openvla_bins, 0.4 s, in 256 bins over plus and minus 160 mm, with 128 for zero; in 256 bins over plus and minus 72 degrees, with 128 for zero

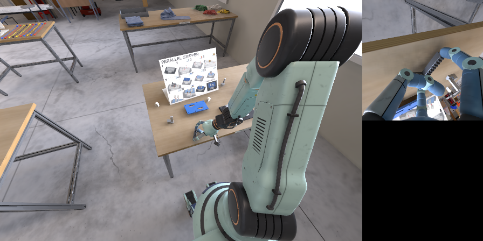R 107 85 732, -48 41 77, -85 -45 -29, 64, tips 0 28 102, 41 20 148, -42 20 147. Base. Camera 658, 0 -58 -81

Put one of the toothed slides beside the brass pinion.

129 123 121 128 128 128 89 128 128 128 128 128 128 128 128 128 128 128 128
